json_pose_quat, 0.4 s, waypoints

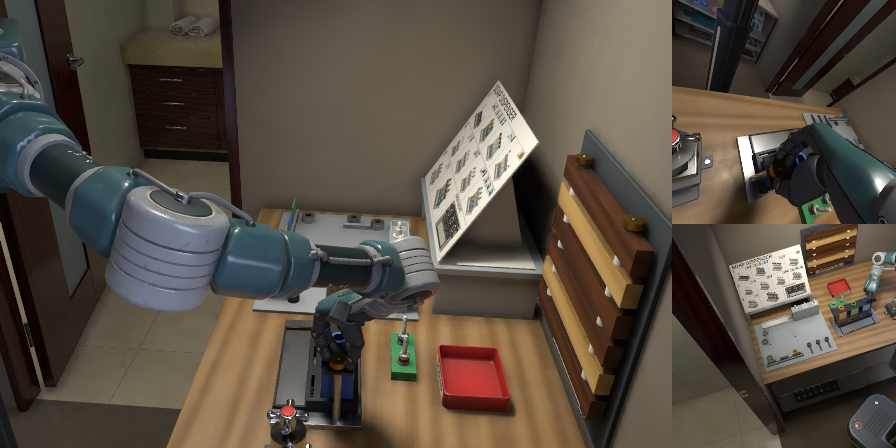R 455 -353 140, 0 -1 -100, -30 95 -1, 20, tips 11 28 124, 24 65 125, 6 62 124, -10 40 63, -21 39 56. Base. Camera 125 -987 750, 40 79 -47, 90 -44 2
{"arm": {"position": [0.455, -0.353, 0.140], "rotation": [0.000, -0.152, 0.988, -0.004], "gripper": 0.020, "thumb": [0.011, 0.028, 0.124], "index": [0.024, 0.065, 0.125], "middle": [0.006, 0.062, 0.124], "ring": [-0.010, 0.040, 0.063], "little": [-0.021, 0.039, 0.056]}, "base": [0.000, 0.000, 0.000]}

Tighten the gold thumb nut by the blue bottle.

{"arm": {"position": [0.454, -0.352, 0.140], "rotation": [0.003, -0.187, 0.982, 0.000], "gripper": 0.028, "thumb": [0.014, 0.025, 0.124], "index": [0.024, 0.069, 0.125], "middle": [0.006, 0.066, 0.124], "little": [-0.020, 0.039, 0.055]}}
